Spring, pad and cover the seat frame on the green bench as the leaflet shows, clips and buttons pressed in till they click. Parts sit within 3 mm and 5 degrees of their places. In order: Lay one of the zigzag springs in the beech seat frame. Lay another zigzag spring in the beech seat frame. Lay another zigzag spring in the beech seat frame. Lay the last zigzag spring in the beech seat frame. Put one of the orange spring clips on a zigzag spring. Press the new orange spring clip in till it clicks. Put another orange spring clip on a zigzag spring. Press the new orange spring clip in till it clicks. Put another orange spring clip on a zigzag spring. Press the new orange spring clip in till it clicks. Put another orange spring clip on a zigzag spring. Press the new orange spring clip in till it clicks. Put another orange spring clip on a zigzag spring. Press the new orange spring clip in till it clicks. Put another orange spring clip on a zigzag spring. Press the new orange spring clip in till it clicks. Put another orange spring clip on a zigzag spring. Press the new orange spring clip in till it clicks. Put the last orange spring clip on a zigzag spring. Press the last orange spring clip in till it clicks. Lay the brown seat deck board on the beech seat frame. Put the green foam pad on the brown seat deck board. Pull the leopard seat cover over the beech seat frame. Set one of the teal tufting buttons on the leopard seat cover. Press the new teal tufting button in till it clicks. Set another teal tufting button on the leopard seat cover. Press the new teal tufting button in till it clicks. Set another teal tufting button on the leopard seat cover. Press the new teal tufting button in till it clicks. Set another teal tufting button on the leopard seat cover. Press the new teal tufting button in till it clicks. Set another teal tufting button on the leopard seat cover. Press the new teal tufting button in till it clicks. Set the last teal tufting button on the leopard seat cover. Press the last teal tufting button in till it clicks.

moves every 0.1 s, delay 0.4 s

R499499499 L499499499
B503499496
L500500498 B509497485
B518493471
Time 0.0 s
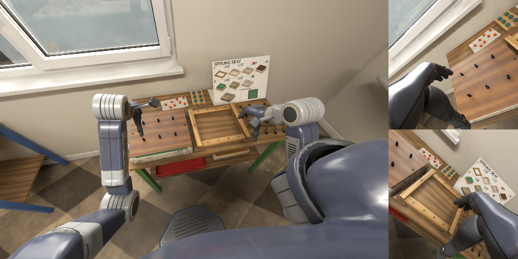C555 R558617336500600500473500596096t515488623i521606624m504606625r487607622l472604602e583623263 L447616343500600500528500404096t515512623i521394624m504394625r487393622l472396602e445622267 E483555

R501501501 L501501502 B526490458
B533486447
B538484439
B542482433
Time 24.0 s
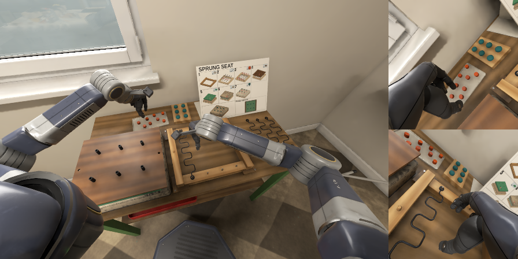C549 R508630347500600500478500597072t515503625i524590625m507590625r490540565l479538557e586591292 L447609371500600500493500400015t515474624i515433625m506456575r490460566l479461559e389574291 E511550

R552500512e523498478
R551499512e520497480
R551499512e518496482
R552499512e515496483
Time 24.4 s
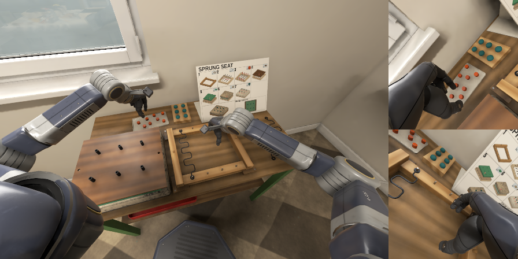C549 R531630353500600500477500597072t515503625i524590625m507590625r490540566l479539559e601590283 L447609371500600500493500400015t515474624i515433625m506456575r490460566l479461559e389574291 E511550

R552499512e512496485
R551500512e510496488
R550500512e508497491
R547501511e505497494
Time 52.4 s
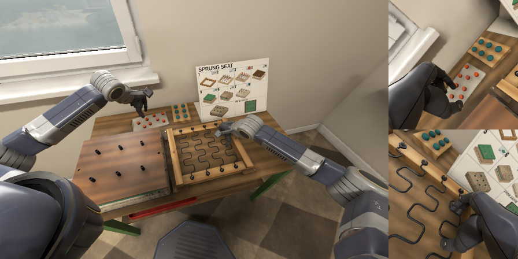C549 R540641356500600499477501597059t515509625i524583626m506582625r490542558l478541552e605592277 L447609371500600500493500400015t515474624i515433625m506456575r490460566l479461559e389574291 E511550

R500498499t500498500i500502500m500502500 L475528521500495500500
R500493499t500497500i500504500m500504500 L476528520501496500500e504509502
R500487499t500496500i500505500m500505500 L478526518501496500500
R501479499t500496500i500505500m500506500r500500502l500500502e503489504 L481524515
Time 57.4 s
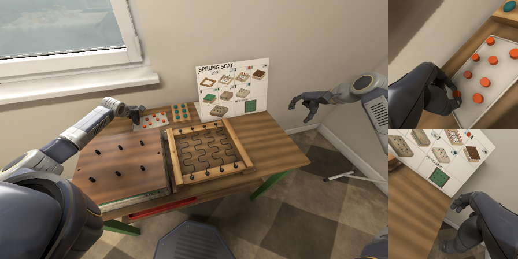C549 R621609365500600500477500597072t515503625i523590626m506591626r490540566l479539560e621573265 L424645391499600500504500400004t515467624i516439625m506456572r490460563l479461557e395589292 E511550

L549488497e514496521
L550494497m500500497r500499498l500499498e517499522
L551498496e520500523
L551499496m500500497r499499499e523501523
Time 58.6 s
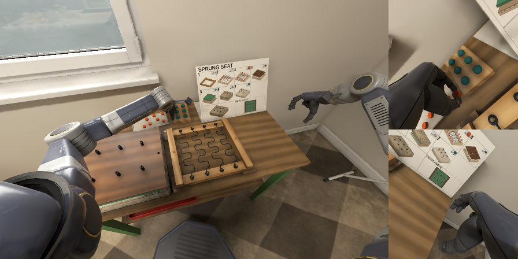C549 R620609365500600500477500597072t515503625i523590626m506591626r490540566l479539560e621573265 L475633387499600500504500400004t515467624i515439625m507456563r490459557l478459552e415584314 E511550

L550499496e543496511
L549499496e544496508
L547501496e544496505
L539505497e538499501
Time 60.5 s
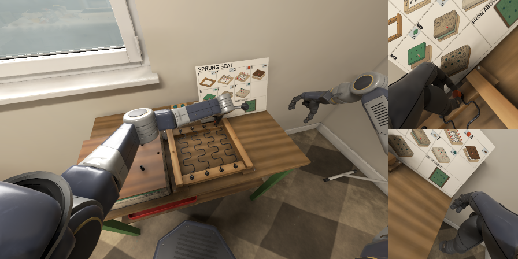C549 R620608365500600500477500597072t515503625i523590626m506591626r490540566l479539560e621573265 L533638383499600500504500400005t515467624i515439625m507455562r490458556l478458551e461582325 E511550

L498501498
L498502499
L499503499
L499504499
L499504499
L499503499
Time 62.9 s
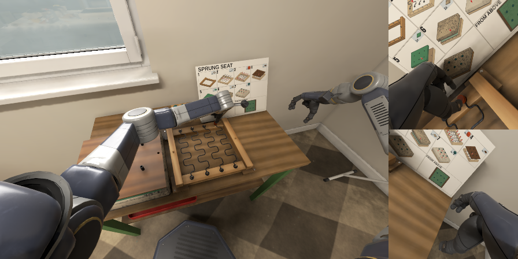C549 R620608365500600500477500597072t515503625i523590626m506591626r490540566l479539560e621573265 L533636386500600500504500400013t515473624i515433625m507457568r490460562l478461556e462581325 E511550

L499511499
L498516499t500500501m499499501
L497520499t501501501e502505498
L497522499m500499501
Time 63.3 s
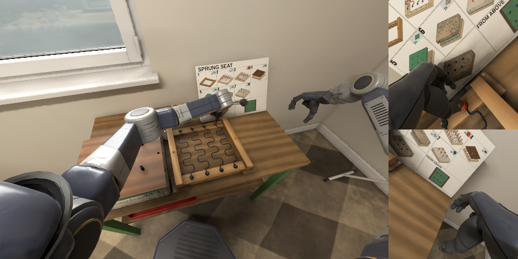C549 R620608365500600500477500597072t515503625i523590626m506591626r490540566l479539560e621573265 L533637388500600500504500400013t515473624i515433625m507458572r490460565l479461560e463581325 E511550

L497523499500500501500t502502502
L497522499
L496514499t503502502
L496506499
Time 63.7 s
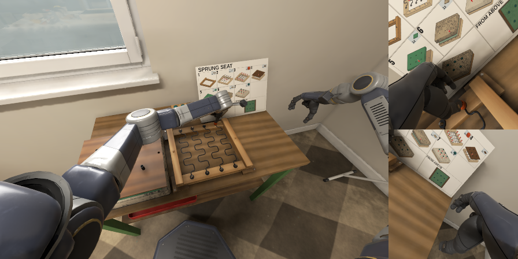C549 R620608366500600500477500597072t515503625i523590626m506591626r490540566l479539560e621573267 L534638390501600500503500400013t514472623i515433625m506457573r490460566l479461560e464581326 E511550

L497499498t503503502
L498494496
L499493490t502503501
L499494486t499500499
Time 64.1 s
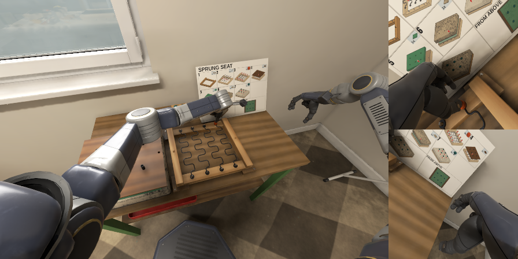C549 R621608366500600500477500597072t515503625i523590626m506591626r490540566l479539560e621573267 L534638390501600499503499400013t514472624i515433625m507457574r490460566l479461560e464581327 E511550

L499500488
L499505492t498499499
L499511496
L499513498
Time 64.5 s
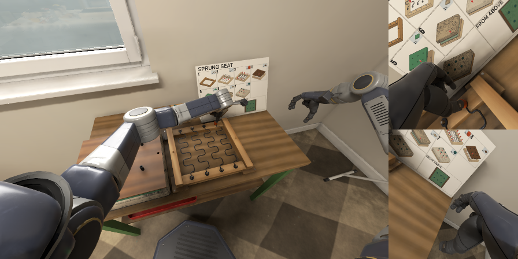C550 R620608365500600500477500597072t515503625i523590626m506591626r490540566l479539560e621573265 L533636387500600500503500400015t517475626i515433625m507456574r490460566l479461560e462581325 E511550

L499508499
hold
hold
Lt500495500i499503500
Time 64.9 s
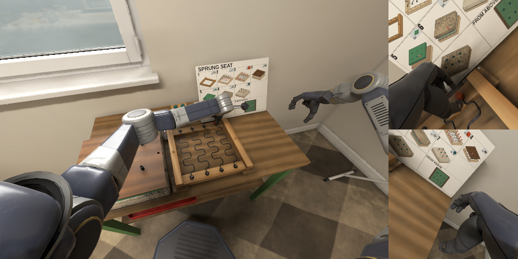C549 R620608365500600500477500597072t515503625i523590626m506591626r490540566l479539560e621573265 L533638383500600500503500400015t515474625i515433625m507456574r490460566l479461560e461583325 E511550

Li500504500
Lt500495500i500504500
Lt500495500i500505500
Lt500495500i500504500
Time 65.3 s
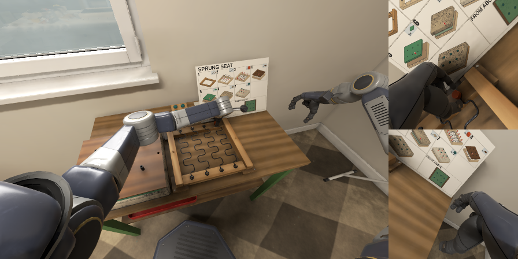C549 R620608365500600500477500597072t515503625i523590626m506591626r490540566l479539560e621573265 L533640383500600500503500400014t515474625i515433625m507456574r490460566l479461560e461584325 E511550

Lt501499500i501505500
Lt501496499i501503499
Lt501492497i501507497m500500498r500500498l500499498
Lt502487496i502511496m500500497r500500497l501500497
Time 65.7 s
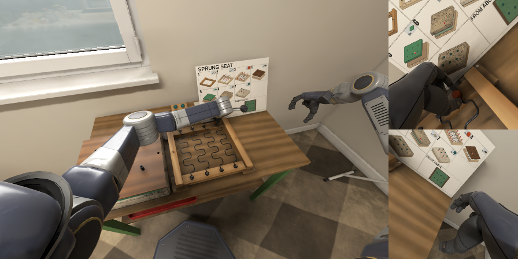C549 R620608365500600500477500597072t515503625i523590626m506591626r490540566l479539560e621573265 L533640383500600500503500400007t514469625i515438626m507456574r490460566l479461560e461584325 E511550

Lm500500497l501500497
Li501510497m500500497r500500497l501499497
L499498499t502490497i501508497m500500497r500500497l501500498
L499497499t502494499i500505499m500500497r500500497l500500498
L499496499t501495499i500504499m500500497r500499497l500500498e501494502
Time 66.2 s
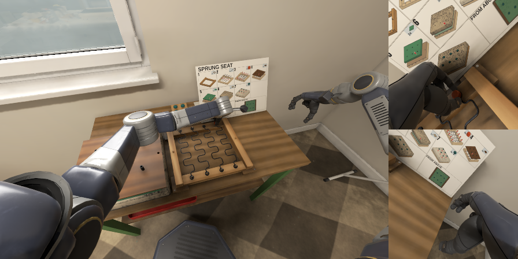C549 R620608365500600500477500597072t515503625i523590626m506591626r490540566l479539560e621573265 L533641383500600500503500400005t514467624i516439625m507456572r490460564l479461558e461584325 E511550

L499496499t501495499m500500497r499499498e501494502
Li501506498r499498499l500499499e502499500
L499497499t501493498i501507498
Lt501492498i501508498r500499499l500499499
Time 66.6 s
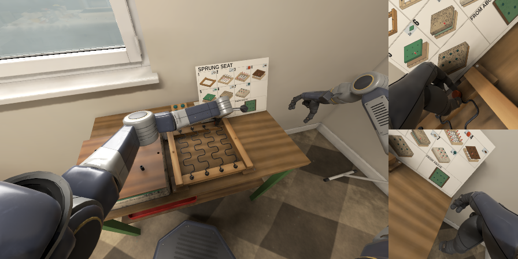C550 R620608365500600500477500597072t515503625i523590626m506591626r490540566l479539560e621573265 L533640383500600500503500400005t515467624i516439625m507456568r491460560l479460554e461584324 E511550

Lt501490497i501509497m500499498r500499498
Lt501492498i501507498
L499499499t500498499i500502499m500501500r500500501
L499500499t500501500i500499500m500501501l500500501
Lt500502500i500498500
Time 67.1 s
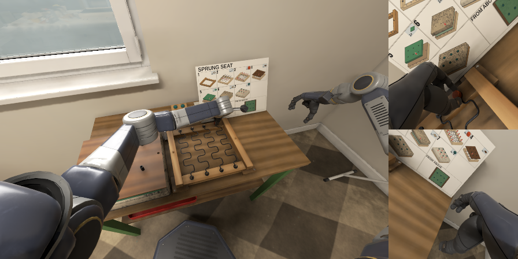C550 R620609365500600500477500597072t515503625i523590626m506591626r490540566l479539560e621573264 L533640383500600500503500400005t515467625i515439625m507456565r490458558l478459553e461583325 E511550

Lt500503500i500497500m500500501
L499495499t500504500i500496500
L496490500t500505500m500499503r500500502l500500502
L485484500m500499504
L473481501t501501500m499500504l501502503
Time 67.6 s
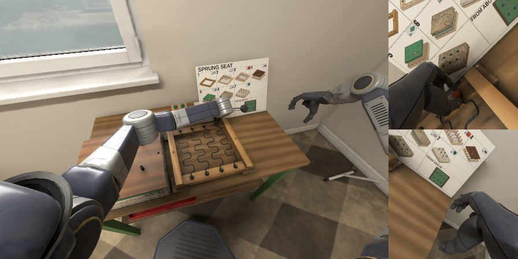C549 R620609365500600500477500597072t515503625i523590626m506591626r490540566l479539560e621573265 L533640383500600500503500400008t515469625i515437625m507456565r490458559l478459553e461583325 E511550

L459488502m499499503r500500502l501502503e464498501
L449496502m500500502l501501503e456502497
L446499502m500500502r500500502e454505492
L446500502m500500502r500500502l500500502e456505489
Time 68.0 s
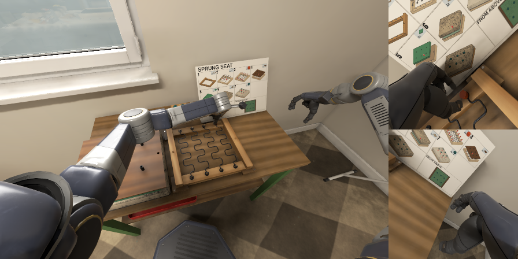C550 R620609365500600500477500597072t515503625i523590626m506591626r490540566l479539560e620573265 L531636383500600500503500400015t514474625i515433626m507456568r490458560l478459555e458582325 E511550

L446500502m500500502r500500502e458505486
L446500502e460504484
L446500502r500501501e463503482
L447500502m500501501r500501501e465502480
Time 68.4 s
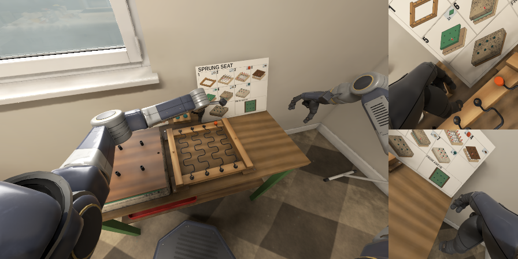C550 R620609365500600500477500597072t515503625i523590626m506591626r490540566l479539560e621573265 L510633385500600500503500400015t515474625i515433626m506456571r490458563l479461558e439582324 E511550

L447499501e468501479
L447499502r500501501e470500478
L449501502e474500479
L453503502e479501481
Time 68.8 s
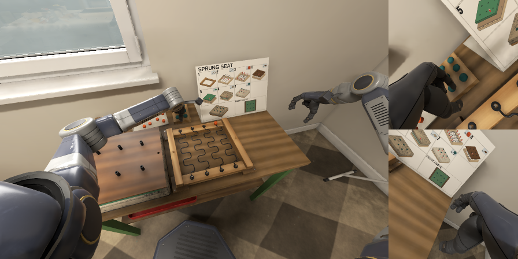C549 R620608365500600500477500597072t515503625i523590626m506591626r490540566l479539560e621573265 L484633387500600500503500400014t515474625i515433626m506456573r490459565l478461559e420584317 E511550

L459505502e484502483
L465507501e488502486
L470509500
L474510500
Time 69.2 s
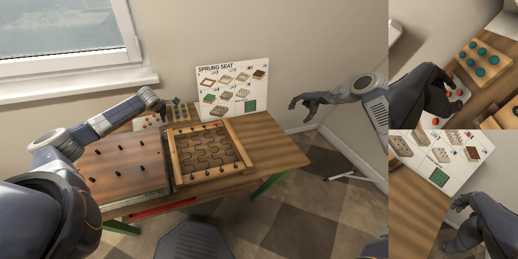C549 R621608365500600500477500597072t515503625i523590626m506591626r490540566l479539560e621573265 L461634388500600500503500400014t515474625i515433626m506457574r490460566l478461559e406585307 E511550

L479509500
L485507500
L492503500
hold
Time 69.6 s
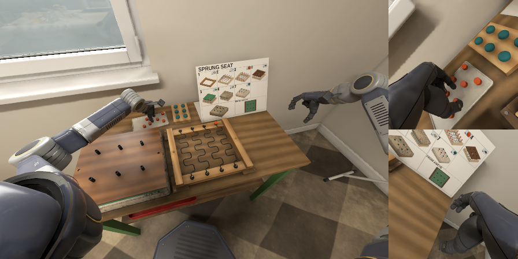C549 R621608365500600500477500597072t515503625i523590626m506591626r490540566l479539560e621573265 L447637390500600500503500400014t515474625i515433626m506457574r490460566l478461559e399586300 E511550

hold
hold
hold
hold
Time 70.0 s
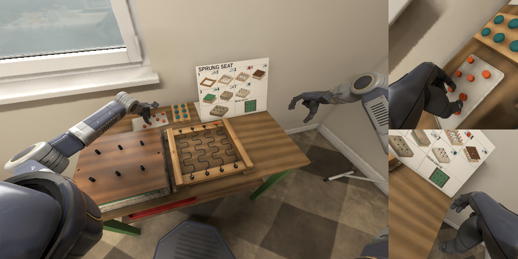C549 R621608365500600500477500597072t515503625i523590626m506591626r490540566l479539560e621573265 L440640390500600500503500400014t515474625i515433626m506457574r490460566l478461559e398587297 E511550

hold
L501499499
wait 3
L500505499
L500511499
L500513499
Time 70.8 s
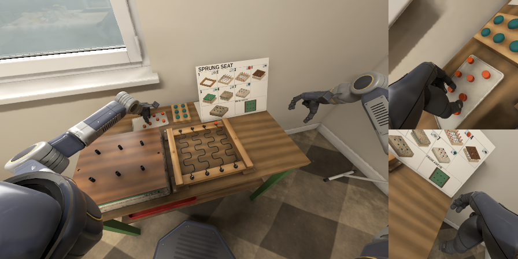C549 R621608365500600500477500597072t515503625i523590626m506591626r490540566l479539560e621573265 L440640390500600500503500400014t515474625i515433626m506457574r490460566l478461559e398587297 E511550

L500511499
L500508499e502500502
L500505499e501499502
L500502499500500500500
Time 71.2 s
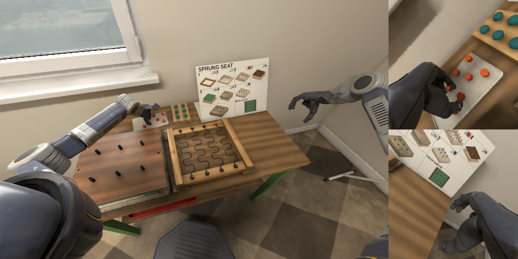C549 R621608365500600500477500597072t515503625i523590626m506591626r490540566l479539560e621573265 L440642390500600500503500400014t515474625i515433626m506457574r490460566l478461559e398589297 E511550

hold
hold
hold
L500500499t500494500i500505500
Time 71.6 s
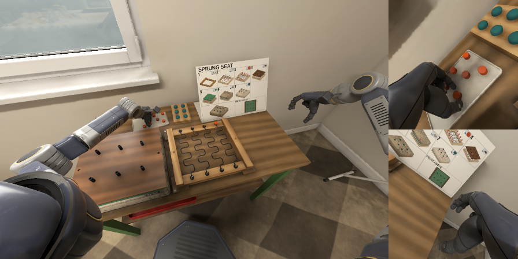C549 R621608365500600500477500597072t515503625i523590626m506591626r490540566l479539560e621573265 L440646390500600500503500400014t515474625i515433626m506457574r490460566l478461559e399590297 E511550

L500501499
Lt500495500i500506500
Lt500495500i501506500
Lt500495500i501507500
Lt500498499i501504499
Lt500494498i501508497m500500499r500500499l500500499
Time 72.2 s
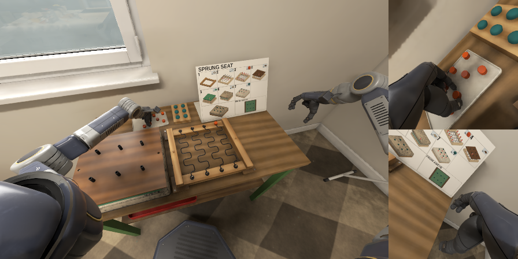C549 R621608365500600500477500597072t515503625i523590626m506591626r490540566l479539560e621573265 L441647390500600500503500400009t515469625i515435626m507457574r490460566l478461559e399590297 E511550

L500501498t501490496i502512495m500500497r500500497l501500497
L500497498t501488496i502512496
L500491499m500500497r500500497l501499497
L501484499m500500497r500500497
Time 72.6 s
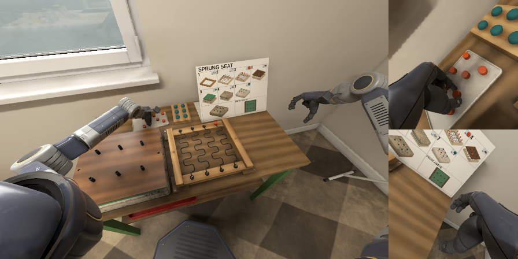C549 R621608365500600500477500597072t515503625i523590626m506591626r490540566l479539560e621573265 L440646390500600500503500400005t515467625i516438627m506457574r490460566l478461559e399590297 E511550

L506479498m500500497r500500497l500500498
L521477497m500500497r500500497l500500498
L538478495e510490519
L547483494m500500497r500499497l500499498e515492522
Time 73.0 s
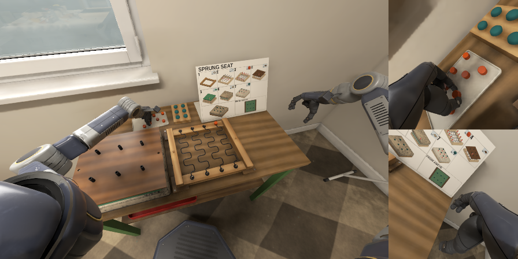C549 R621608365500600500477500597072t515503625i523590626m506591626r490540566l479539560e621573265 L441646390500600500503500400004t515467624i516440625m507457571r490460563l479461557e399589297 E511550

L550489493e520496523
L551494493m500500497l500499498e525499524
L551497493t502489497m500499498r500499499e528500524
L552499493e530500523
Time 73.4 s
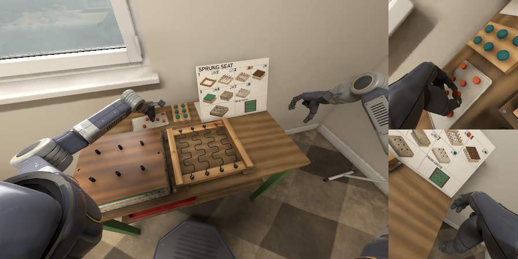C549 R621608365500600500477500597072t515503625i523590626m506591626r490540566l479539560e621573265 L450636389500600500503500400004t515467624i516440625m507456567r490460559l479460554e400586301 E511550

L551500493e533500522
L551500493m500499499r499499499l500499499e536499521
L551500493e538498520
L550500493e540498518
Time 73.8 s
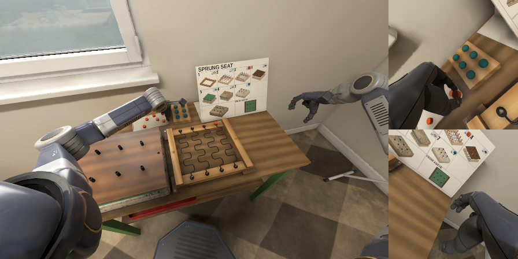C549 R620608365500600500477500597072t515503625i523590626m506591626r490540566l479539560e621573265 L473633385500600500503500400004t516467624i516440625m507456564r490459557l478459552e410585311 E511550

L548500493e540499514
L541503494e536500510
L532508495e529501506
L520510497
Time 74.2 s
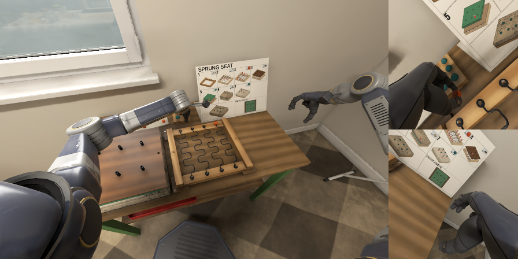C549 R620609365500600500477500597072t515503625i523590626m506591626r490540566l479539560e621573265 L493633383500600500503500400004t516467624i516440625m507455563r490458556l478458551e426585320 E511550

L510509498
L503505498
hold
hold
